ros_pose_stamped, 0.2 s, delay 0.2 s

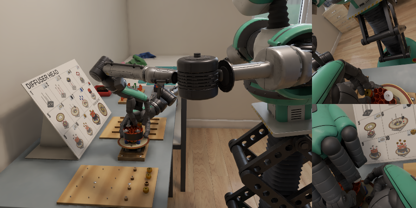R 526 91 878, 2 86 -50, 100 -2 2, 47, tips 17 4 124, 15 88 125, 6 44 74, -10 40 66, -21 39 59. L 505 92 930, -1 -1 -100, 86 51 -2, 7, tips 12 -35 124, 24 -59 125, 6 -56 124, -10 -43 56, -22 -42 51. Base. Camera 375 927 1296, 8 -94 -34, -100 -8 -2
right_pose: {position: {x: 0.5264, y: 0.0908, z: 0.8782}, orientation: {x: -0.615, y: -0.611, z: -0.361, w: 0.344}}
right_gripper: {position: 0.0468}
right_thumb: {thumb_x: 0.0175, thumb_y: 0.0041, thumb_z: 0.1244}
right_index: {index_x: 0.0153, index_y: 0.0883, index_z: 0.1251}
right_middle: {middle_x: 0.0062, middle_y: 0.0436, middle_z: 0.0740}
right_ring: {ring_x: -0.0095, ring_y: 0.0398, ring_z: 0.0662}
right_little: {little_x: -0.0213, little_y: 0.0393, little_z: 0.0593}
left_pose: {position: {x: 0.5054, y: 0.0925, z: 0.9295}, orientation: {x: -0.494, y: -0.869, z: 0.008, w: 0.002}}
left_gripper: {position: 0.0072}
left_thumb: {thumb_x: 0.0118, thumb_y: -0.0353, thumb_z: 0.1240}
left_index: {index_x: 0.0243, index_y: -0.0592, index_z: 0.1252}
left_middle: {middle_x: 0.0063, middle_y: -0.0557, middle_z: 0.1236}
left_ring: {ring_x: -0.0102, ring_y: -0.0429, ring_z: 0.0561}
left_little: {little_x: -0.0219, little_y: -0.0418, little_z: 0.0508}
base: {forward: 0.0000, left: 0.0000, turn_left: 0.000}

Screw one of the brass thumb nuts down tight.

right_pose: {position: {x: 0.5259, y: 0.0910, z: 0.8741}, orientation: {x: -0.618, y: -0.611, z: -0.355, w: 0.345}}
right_gripper: {position: 0.0460}
right_thumb: {thumb_x: 0.0164, thumb_y: 0.0055, thumb_z: 0.1234}
right_index: {index_x: 0.0132, index_y: 0.0888, index_z: 0.1251}
right_middle: {middle_x: 0.0062, middle_y: 0.0436, middle_z: 0.0741}
right_ring: {ring_x: -0.0095, ring_y: 0.0398, ring_z: 0.0661}
right_little: {little_x: -0.0211, little_y: 0.0393, little_z: 0.0589}
left_pose: {position: {x: 0.5059, y: 0.0964, z: 0.9289}, orientation: {x: -0.186, y: -0.982, z: -0.001, w: 0.000}}
left_gripper: {position: 0.0128}
left_thumb: {thumb_x: 0.0124, thumb_y: -0.0326, thumb_z: 0.1242}
left_index: {index_x: 0.0243, index_y: -0.0639, index_z: 0.1255}
left_middle: {middle_x: 0.0063, middle_y: -0.0593, middle_z: 0.1236}
left_ring: {ring_x: -0.0105, ring_y: -0.0424, ring_z: 0.0558}
left_little: {little_x: -0.0215, little_y: -0.0418, little_z: 0.0507}
base: {forward: 0.0001, left: -0.0001, turn_left: 0.000}
